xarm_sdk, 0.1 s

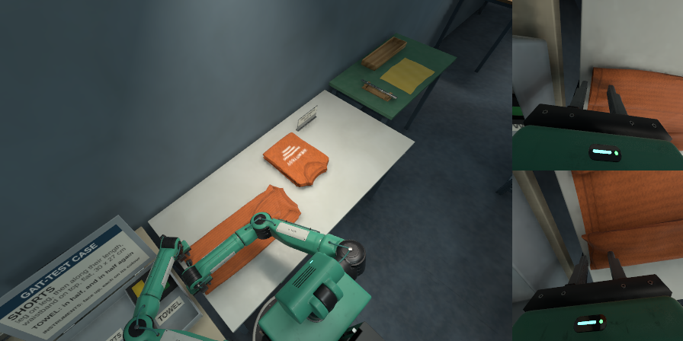R 478 229 835, -1 -6 -100, -4 -100 6, 39. L 664 222 837, 1 -5 -100, -4 -100 5, 38. Base. Camera 58 198 2240, 44 -36 -82, -68 -74 -4
right.set_servo_cartesian([477.6, 229.0, 835.0, 176.7, 0.2, -2.1])
right.set_gripper_position(300)
left.set_servo_cartesian([664.1, 222.4, 836.7, 177.2, -0.5, -2.5])
left.set_gripper_position(295)
base.move(0.0, 0.0, 0.0)

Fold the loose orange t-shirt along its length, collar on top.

right.set_servo_cartesian([478.4, 228.0, 822.9, 176.8, 0.1, -2.1])
left.set_servo_cartesian([663.6, 222.0, 824.1, 177.2, -0.6, -2.6])
base.move(0.0, 0.2, 0.0)
